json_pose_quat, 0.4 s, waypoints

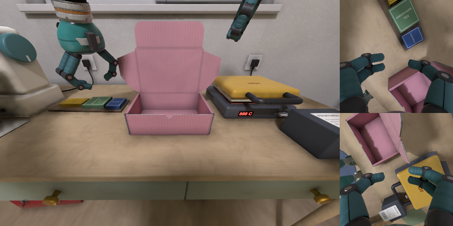R 551 -164 998, 11 26 -96, 91 -41 0, 46, tips 0 -32 129, 12 31 130, -12 31 130. L 522 212 889, 23 15 -96, 83 -55 11, 45, tips 0 32 129, 12 -31 131, -12 -31 130. Base. Head 0 31. Camera 193 0 988, 85 0 -52, 0 -100 0
{"right": {"position": [0.551, -0.164, 0.998], "rotation": [0.078, -0.831, -0.537, -0.117], "gripper": 0.046, "thumb": [0.000, -0.032, 0.129], "index": [0.012, 0.031, 0.130], "middle": [-0.012, 0.031, 0.130]}, "left": {"position": [0.522, 0.212, 0.889], "rotation": [0.012, -0.870, -0.473, -0.137], "gripper": 0.045, "thumb": [0.000, 0.032, 0.129], "index": [0.012, -0.031, 0.131], "middle": [-0.012, -0.031, 0.130]}, "base": [0.000, 0.000, 0.000], "head": [0.002, 0.548]}

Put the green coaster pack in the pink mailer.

{"right": {"position": [0.590, -0.169, 1.012], "rotation": [0.107, -0.708, -0.689, -0.112], "gripper": 0.045, "thumb": [0.000, -0.032, 0.130], "middle": [-0.012, 0.030, 0.130]}, "left": {"position": [0.547, 0.271, 0.892], "rotation": [0.019, -0.763, -0.644, -0.041], "index": [0.012, -0.030, 0.130]}}
